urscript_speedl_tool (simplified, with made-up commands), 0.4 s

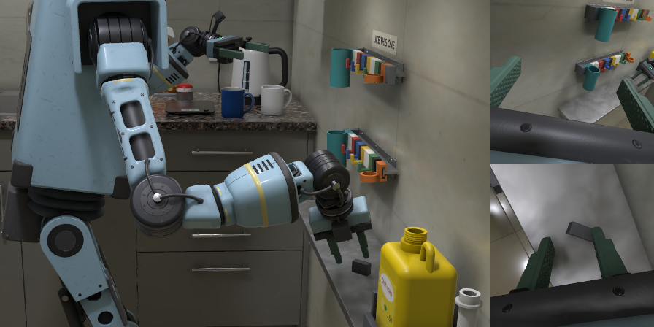R 221 529 1322, 32 88 35, 95 -29 -14, 43. L 23 203 1989, 81 7 -59, -59 9 -80, 110. Base. Camera 572, 0 25 97, 100 -2 0

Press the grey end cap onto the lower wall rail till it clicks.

right: speedl(in_tool([-0.012, 0.007, -0.006, -0.11, 0.41, 0.58]), a=5)
right: rq_move(154)
left: speedl(in_tool([0.000, 0.000, 0.000, 0.00, 0.00, 0.00]), a=5)
left: rq_move(0)
set_base([0.000, 0.000, 0.000])
